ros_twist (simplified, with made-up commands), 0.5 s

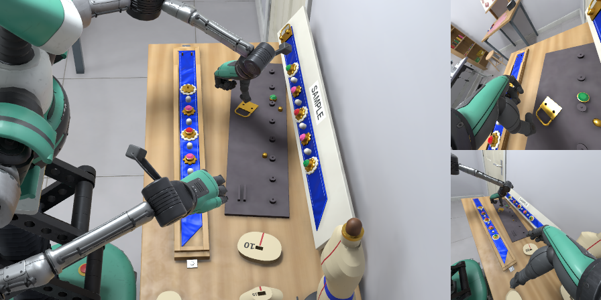R 391 -242 276, -21 37 -91, 80 60 6, 96, tips 15 -12 123, 21 106 124, 4 106 125, -13 107 122, -28 104 102. L 527 308 62, -1 0 -100, 56 -83 -1, 31, tips 16 -15 107, 16 -78 107, 6 -44 74, -10 -41 66, -21 -39 59. Base. Camera 394 -1116 1305, 6 70 -71, 100 -6 2

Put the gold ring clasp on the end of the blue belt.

right_twist: {linear: {x: 0.000, y: 0.000, z: 0.000}, angular: {x: 0.00, y: 0.00, z: 0.00}}
right_gripper: {position: 0.096}
right_thumb: {thumb_x: 0.000, thumb_y: 0.000, thumb_z: 0.000}
right_index: {index_x: 0.000, index_y: 0.000, index_z: 0.000}
right_middle: {middle_x: 0.000, middle_y: 0.000, middle_z: 0.000}
right_ring: {ring_x: 0.000, ring_y: 0.000, ring_z: 0.000}
right_little: {little_x: 0.000, little_y: 0.000, little_z: 0.000}
left_twist: {linear: {x: 0.066, y: 0.011, z: -0.030}, angular: {x: -0.01, y: 0.00, z: 0.63}}
left_gripper: {position: 0.030}
left_thumb: {thumb_x: 0.000, thumb_y: 0.000, thumb_z: 0.000}
left_index: {index_x: 0.000, index_y: 0.000, index_z: 0.000}
left_middle: {middle_x: 0.000, middle_y: 0.000, middle_z: 0.000}
left_ring: {ring_x: 0.000, ring_y: 0.000, ring_z: 0.000}
left_little: {little_x: 0.000, little_y: 0.000, little_z: 0.000}
cmd_vel: {linear: {x: 0.000, y: 0.000}, angular: {z: 0.000}}
